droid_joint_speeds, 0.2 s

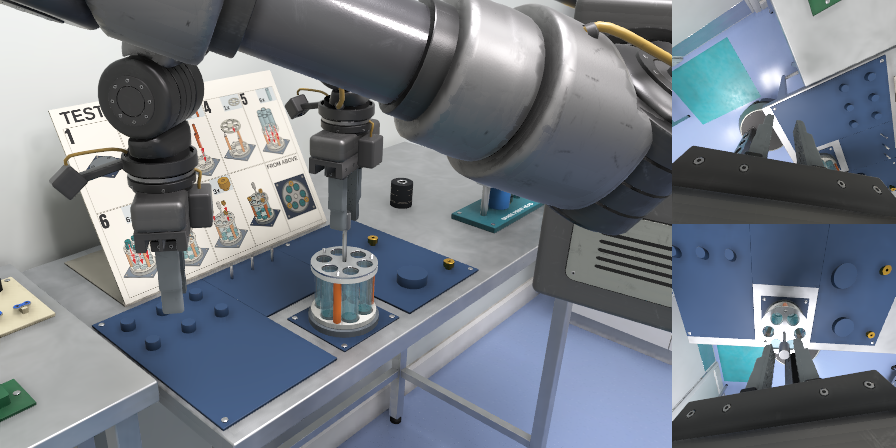R joints 112 -9 -103 100 -70 18 12, 419 59 142, 0 0 -100, 12 -99 0, 27. L joints 123 46 -125 121 -70 14 23, 452 331 145, 0 0 -100, 67 -74 0, 29. Torso joints 775. Base. Camera -13 726 492, 51 -76 -42, -83 -56 1

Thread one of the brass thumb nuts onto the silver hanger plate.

[0.27, 0.05, 0.08, 0.00, 0.00, 0.28, -0.06, 0.75, -0.01, 0.00, 0.00, 0.00, 0.00, -0.01, 0.00, 0.74, 0.003, 0.000, 0.000, 0.00]
